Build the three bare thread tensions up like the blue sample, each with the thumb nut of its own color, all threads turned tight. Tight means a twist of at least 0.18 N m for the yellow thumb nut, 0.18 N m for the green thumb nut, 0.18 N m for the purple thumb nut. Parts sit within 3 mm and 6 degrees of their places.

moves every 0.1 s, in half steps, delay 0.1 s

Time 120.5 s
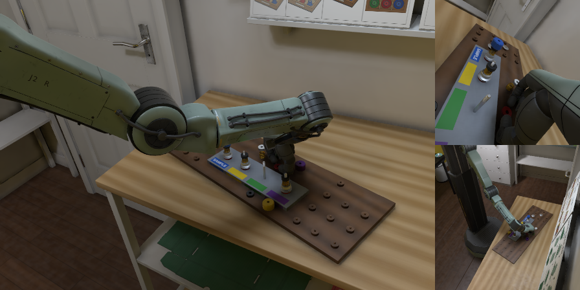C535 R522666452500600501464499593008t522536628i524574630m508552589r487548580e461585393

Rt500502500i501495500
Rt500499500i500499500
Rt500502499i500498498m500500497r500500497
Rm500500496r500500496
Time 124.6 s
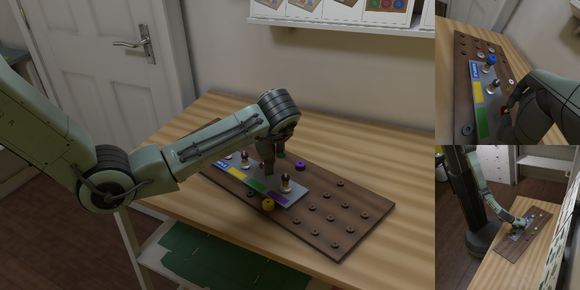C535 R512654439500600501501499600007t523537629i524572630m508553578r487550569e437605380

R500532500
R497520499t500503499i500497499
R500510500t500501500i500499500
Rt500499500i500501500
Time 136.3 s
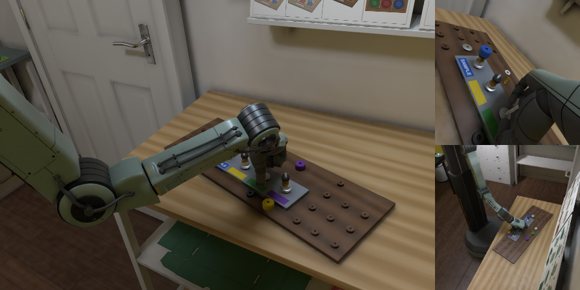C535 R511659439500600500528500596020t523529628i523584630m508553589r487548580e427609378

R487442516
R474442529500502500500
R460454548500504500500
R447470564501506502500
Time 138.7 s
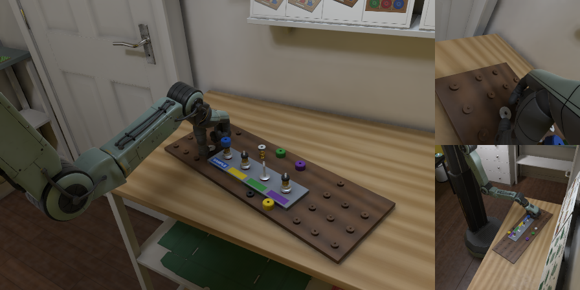C535 R476663479500600500541500591020t523529628i523584630m508553589r487548580e411612385

R499504498
R500502500
hold
Rt500501500i500498500
Rt500505500i501495500
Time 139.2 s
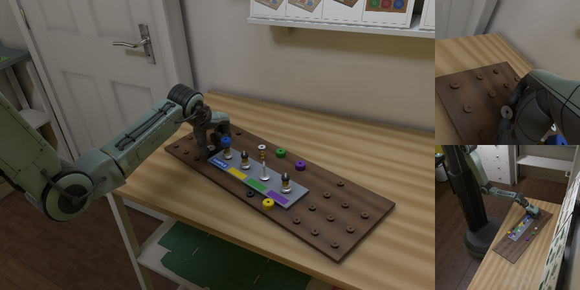C535 R476664479500600500541499591020t523529628i523584630m508553589r487548580e411612385

hold
Ri501495500
Ri500495500
Rt499501500i500495500
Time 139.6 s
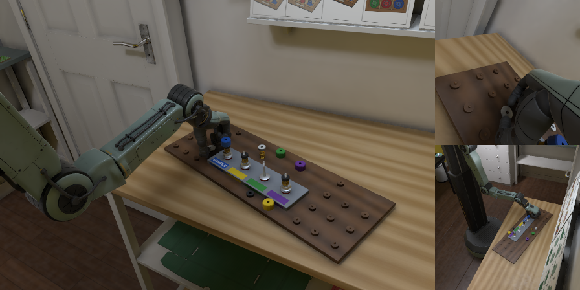C535 R476664479500600500541499591012t523534628i524577630m508553589r487548580e411612385

Rt499502500i500495500
Rt500503500i501495500
Rt501500500i500499500
Rt501503498i501498498m500500497r500500497
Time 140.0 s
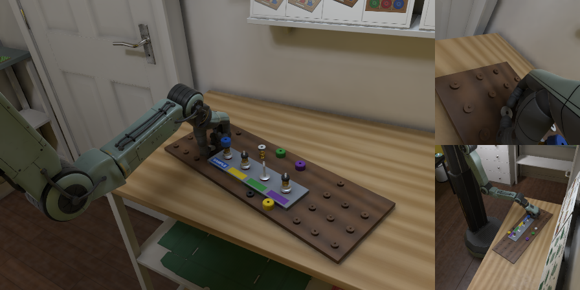C535 R476664479500600500541499591009t522534629i524574631m508553589r487548580e411612385

Ri500497498m500500496r500500496
Rt500504498i501496498m500500496
Rt500503499m500500496r500500497
Ri501495498m500500496r500500497
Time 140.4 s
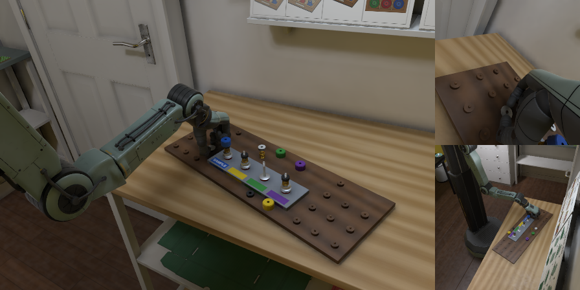C535 R476664479500600500541499591009t523535629i524575631m508553585r487548576e411612385

Rm500500496r500500497
R500500500m500500496r500501497
R500496500
R500490500m500501498r500501498
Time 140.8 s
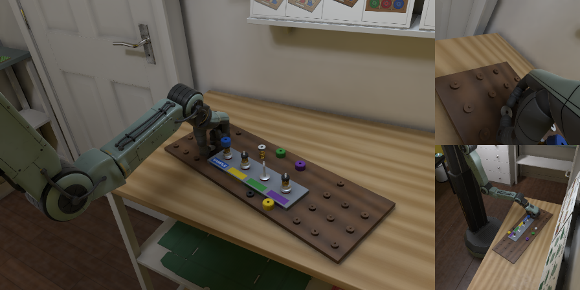C535 R476664479500600500541500591009t523535629i524574631m508553580r487549572e411612385

R500480500
R502470499r500501498
R504458495
R510450486
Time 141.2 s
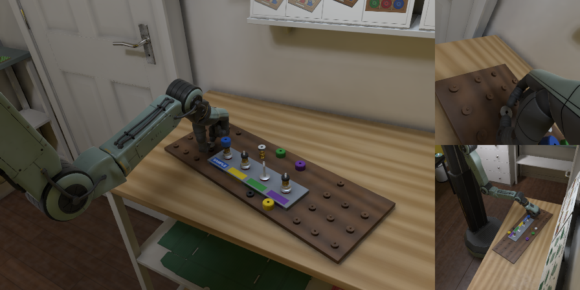C535 R476660479500600500542499591009t523535629i524574631m508554578r487550570e411612385

R526444471
R540442455
R555446438
R564456426
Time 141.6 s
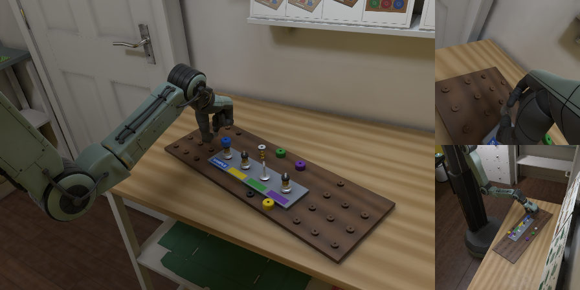C535 R483647471501600501541499591009t523535629i524574631m508554578r487551569e415612384

R569468423
R569478423
R568488421
R566496423
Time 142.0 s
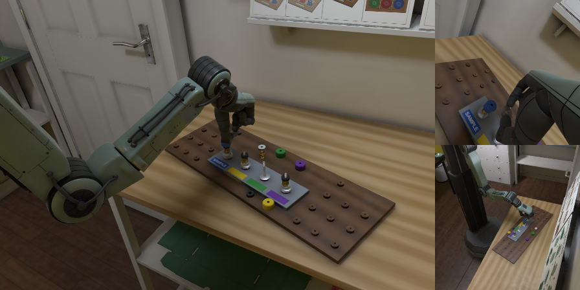C535 R496641457500600501541499591009t523535629i524574631m508554578r487551569e419611382

R561502429
R551506442
R536512460
R521518477
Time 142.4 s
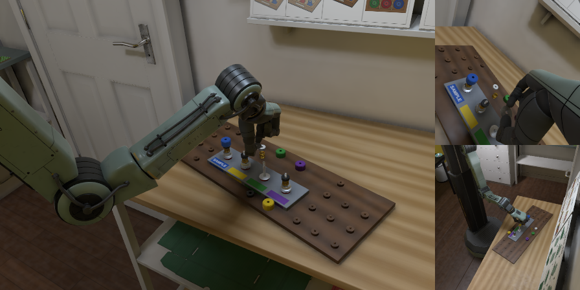C535 R509641442500600501541499591009t523535629i524574631m508554578r487551569e426610379

R509516489
R503510498
hold
hold
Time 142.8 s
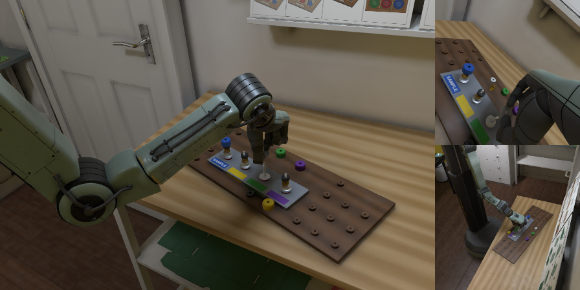C535 R512644438500600501541499591009t523535629i524574631m508554578r487551569e427609378

hold
R496508501
R496516501
R496520501498500501500
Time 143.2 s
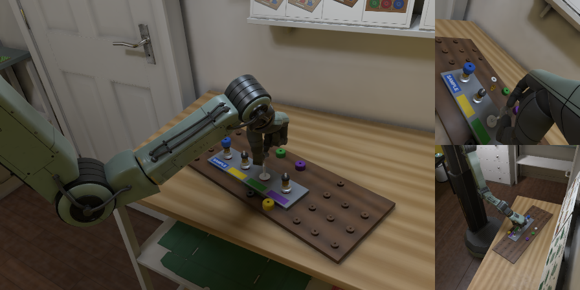C535 R512645438500600500541500591009t523535629i524574631m508554578r487551569e426610378

R498518501
R500516500500500500500
R500514500
R500516500
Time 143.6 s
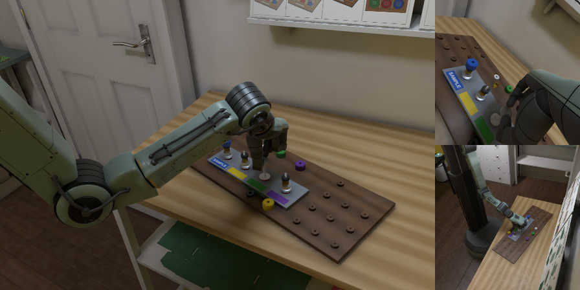C535 R511649438500600500541500591009t523535629i524574631m508554578r487551569e426610378

R500522500
R500538500
R500546500
R498540501
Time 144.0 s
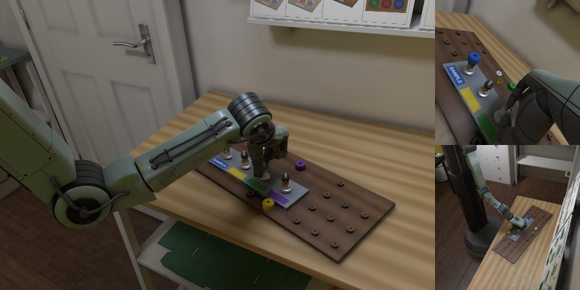C535 R512657438500600500541500591009t523535629i524574631m508554578r487551569e425610377

R498526501i500497499
R499512498t500501500i500499500
Rt500499500i500501500
R500500500
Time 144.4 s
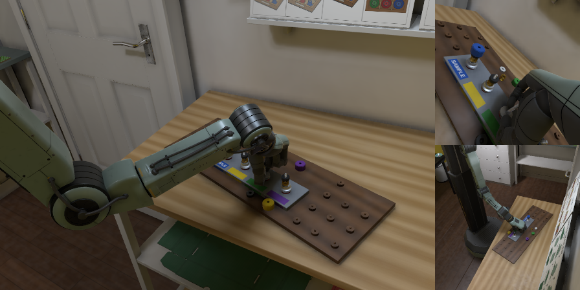C535 R512660438500600500541500591010t522535629i524574631m508554578r487551569e424610377

Rt500498500i500501500
R500500500t500497500i499505500m500499504r500499503
Rt500494500i499508500m500499507r500499506
Rm500500507r500498507
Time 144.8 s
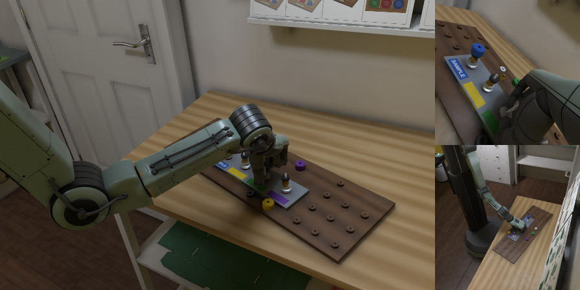C535 R511660438500600500541500591016t522531629i523580631m508553582r487550572e424610377

Rm500500506r500499506
Ri500502500m500500504r500499504
Rm500500503r500500503
hold
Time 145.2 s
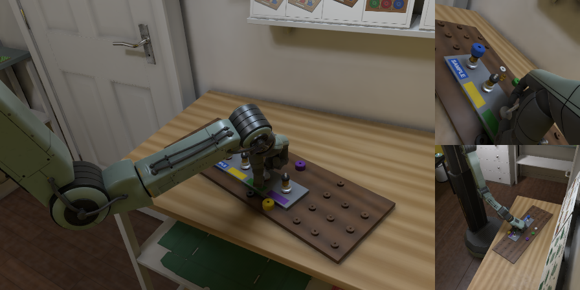C535 R511660438500600500541500591021t522528629i523584631m508553589r487548579e424610377

Rt500501500
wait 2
R500492500
R500480500
R500464500
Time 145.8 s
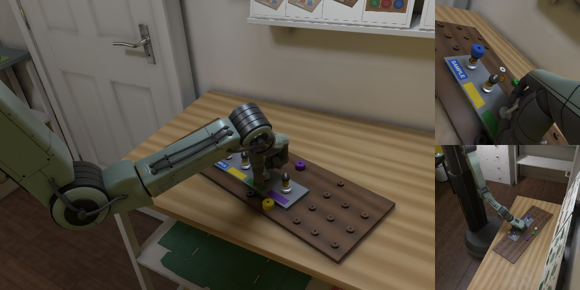C535 R511659438500600500541500591020t522529629i523584631m508553589r487548580e424610377

R499452503t500501500i500498500
R500450507500506500500t500501499i500498499
R502458518500512500500t500503499i500496499m500500498r500500498
R502472539500524500500t500502500i500498500m500499500r499500500
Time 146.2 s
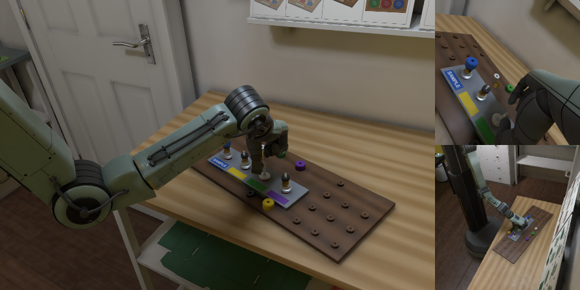C535 R511649439500600500544500590018t522530629i523582630m508553589r487548580e425610378

R503486558500538500500t500501500i500499500r499500500
R501496571500546500500t500499500m500500501r500500501
R502502575500550500500t500499500i500499500
R501508578500552500500t500501500i500500501
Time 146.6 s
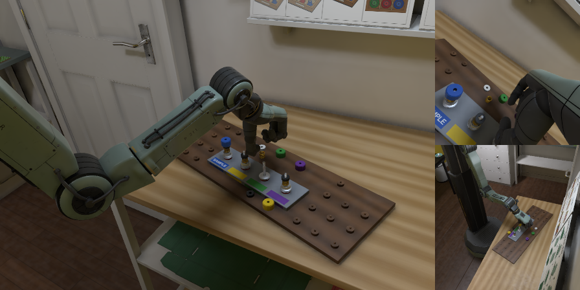C535 R512647452500600500568500573016t522531628i523581630m508552589r486548579e424610383

R502520575502550499500i500500501
R503530573501548497500t500501500i500501500
R501542564499542498500i500500499
R501550552499534498500
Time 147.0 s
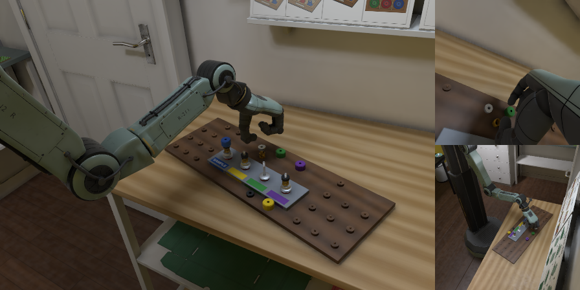C535 R512651469500600500590500543015t522532629i523581631m508552589r486548580e424607392

R499546532500522500500
R500530514502510499500
R499514503
hold
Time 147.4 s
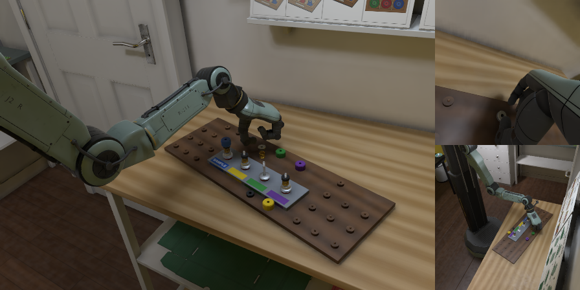C535 R512660475500600500595500530015t522532629i523581630m508552589r486548580e426605399

R499502498
hold
R500502500
R502510499
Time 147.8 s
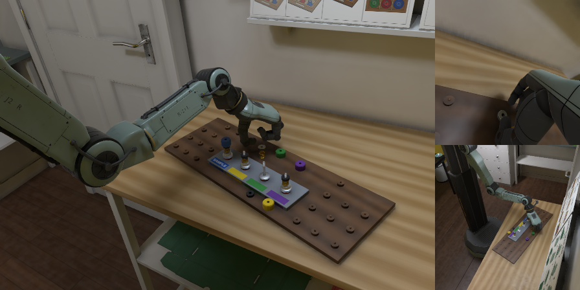C535 R512660475500600500595500530015t522532629i523581630m508552589r486548580e426605399

R502518499
R502524499
R502524499
R500522500
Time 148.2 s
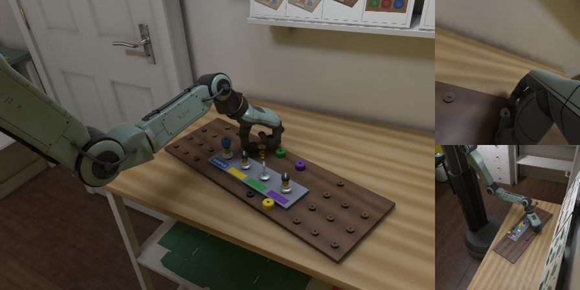C535 R513665474500600500595500530015t522532629i523581630m508552589r486548580e426605399

R500514500
R500508500
R500506500498500501500
Ri500501501
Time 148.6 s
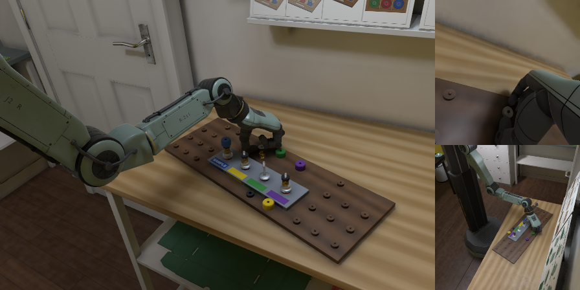C535 R513666475500600500595500530015t522532628i523580629m508552589r486548580e426605399

Rt500501500i500500501
Rt500505500i500497501
hold
Ri500496501
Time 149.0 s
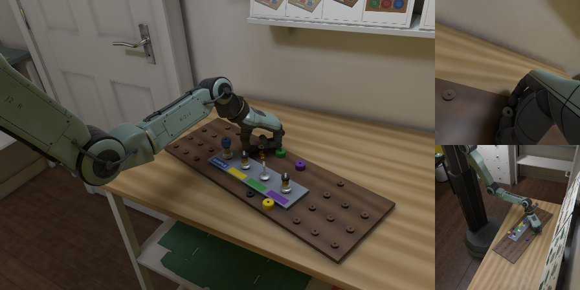C535 R513666475500600500595500530012t522535629i523579630m508552589r486548580e426604399

Rt500502500i501496501
Ri501496501
R494506499t500502500i501496500
Rt500502500i500495500
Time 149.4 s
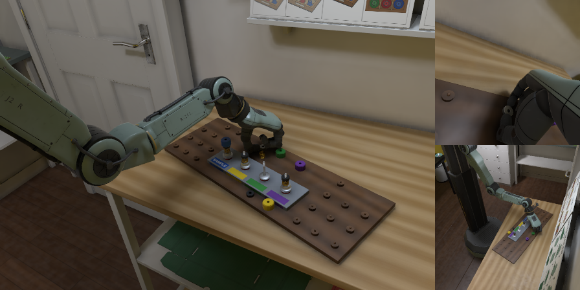C535 R513666475500600500595500530007t522538629i524576630m508552589r486548580e426604399

Rt500498500i499500500
Rt500500499i500498499m500500498r500500498
Rt500502498m500500496r500500496
Ri500497500
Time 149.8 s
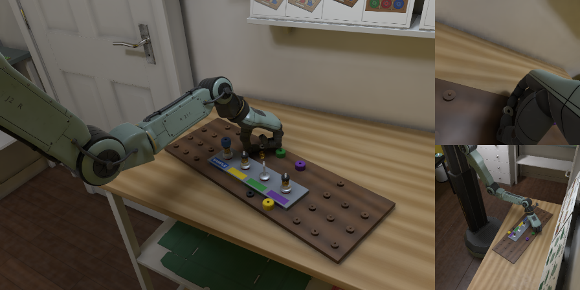C535 R513666475500600500595500530007t522537628i524574629m508553588r486548578e426604399

Rm500500496r500500496
Rt500502500m500500496r500500497
Rm500500496r500500497
Rm500500496r500501497
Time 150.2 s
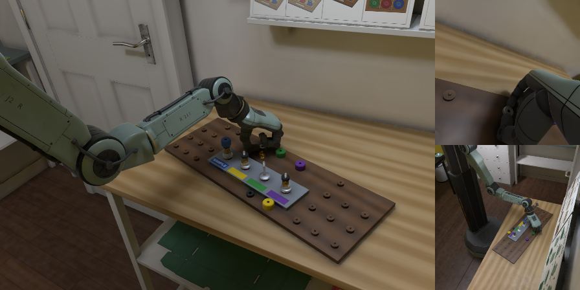C535 R513666475500600500595500530006t522538628i524574630m508553583r487548573e426604399

R497504499i500497499m500500496r500501497
R497500499t501503499m500501497r500501498
R497496499r500501498
R499492498r500501499
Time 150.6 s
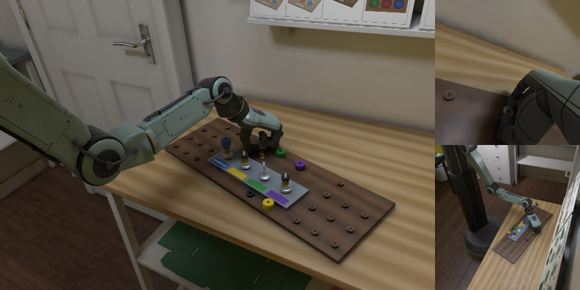C535 R513666475500600500595501530006t522538628i524574630m508553578r486550570e426604399

R499482498t500503499
R499472496
R501460483500496500500
R500452464500492500500
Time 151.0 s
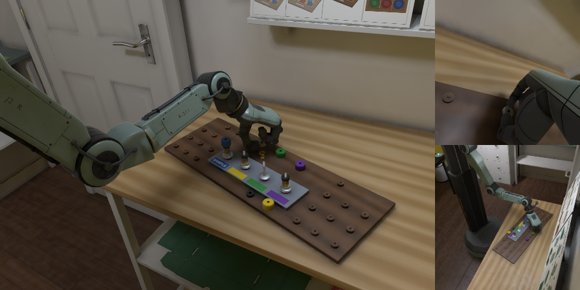C535 R513660473500600500595500531006t522538628i524574630m508554578r486550569e425605398

R497446442500488500500
R498444420500484500500
R498450406500480500500
R497458401498478501500
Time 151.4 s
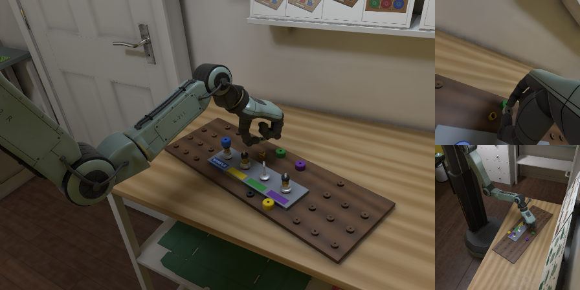C535 R512648457501600500591499542006t522538628i524574630m508554578r486550569e421610387

R497470408498480501500
R497480423498482501500
R497490445499488503500
R500496467499492503500
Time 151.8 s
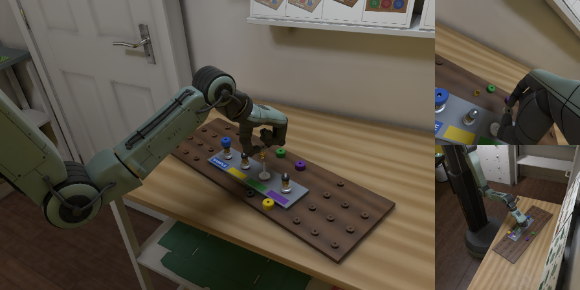C535 R511643441501600500585500553006t522538628i524574630m508554578r486550569e418612380

R502502484
R501506494
R500506500
hold
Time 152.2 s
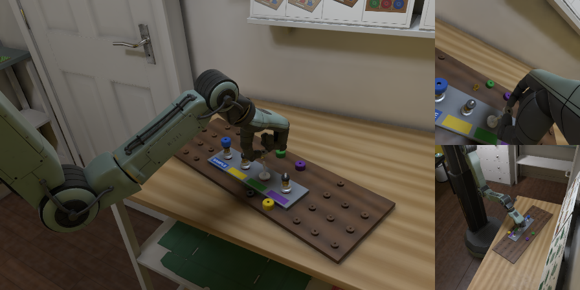C535 R511644438499600500583501555006t522538628i524574630m508554578r486550569e417612378

hold
R497508499501500497500
R497518499
R497522499
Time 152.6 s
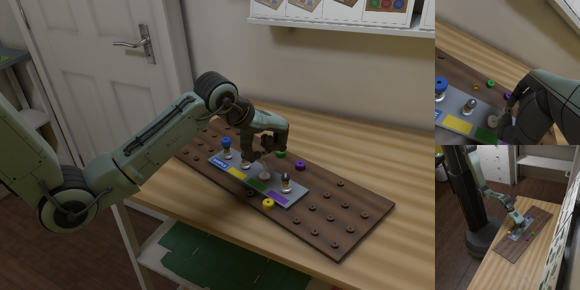C535 R511645438500600500584500555006t522538628i524574630m508554578r486550569e417612378

R500520500
R500518500
R502514499
R500514500
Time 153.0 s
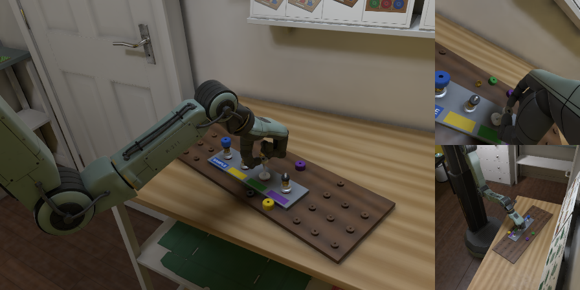C535 R511650438501600500584500555006t522538628i524574630m508554578r486550569e415613377

R500520500
R500532500
R500540500
R499538498
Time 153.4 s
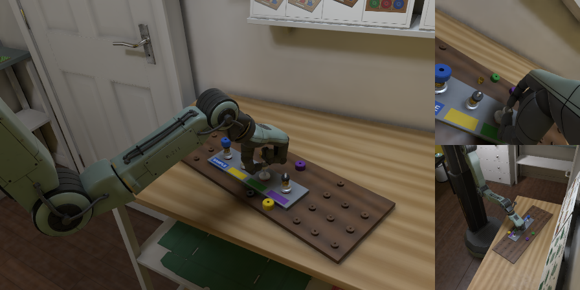C535 R511656438500600500584500555006t522538628i524574630m508554578r486550569e414613376

R500526500t500502499
R500512500t500501500i500499500
Rt500499500i500501500
hold
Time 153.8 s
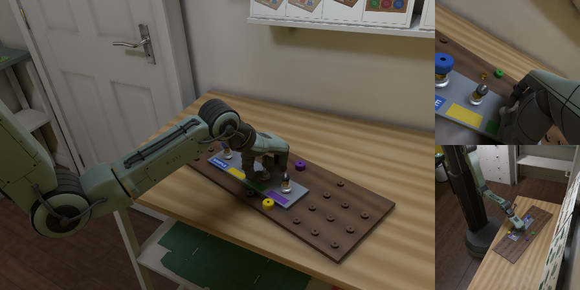C535 R511660438501600500584500555007t522538628i524574630m508554578r486550569e414613376

Rt500499500i500501500
Rt500499500i500501500
Rt500497500i499503500
Rt500496500i499504499
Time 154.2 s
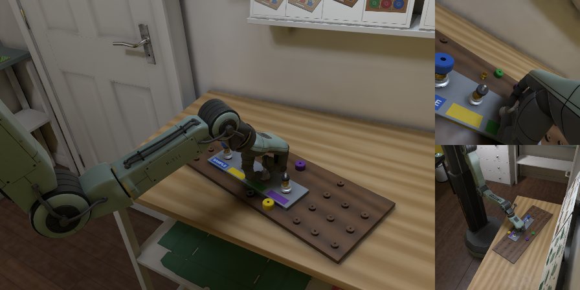C535 R511660438501600500584500555009t522536628i524576630m508554578r486550569e414613376

Ri499504500m500499505r500499504
Rt500498500m500499508r500499506
Ri500501501m500499508r500499507
Rm500500506r500499506
